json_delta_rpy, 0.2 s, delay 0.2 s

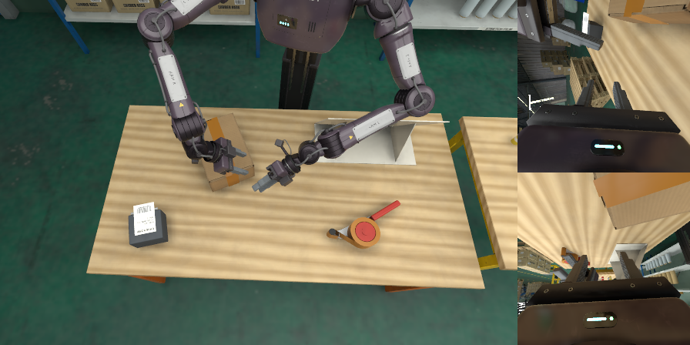R 512 -68 198, -27 61 -74, -92 -40 0, 60. L 579 12 186, 60 -62 -50, -35 35 -87, 35. Base. Camera 934 129 1153, -39 -13 -91, -30 95 -1

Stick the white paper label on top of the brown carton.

{"right": {"position": {"x": 1.7, "y": -2.3, "z": -1.1}, "rotation": {"roll": 0.1, "pitch": 0.1, "yaw": 0.0}}, "left": {"position": {"x": 1.7, "y": -2.3, "z": -1.0}, "rotation": {"roll": 0.1, "pitch": 0.1, "yaw": 0.0}}, "base": {"forward": 24.1, "left": -33.4, "turn_left": -2.9}}
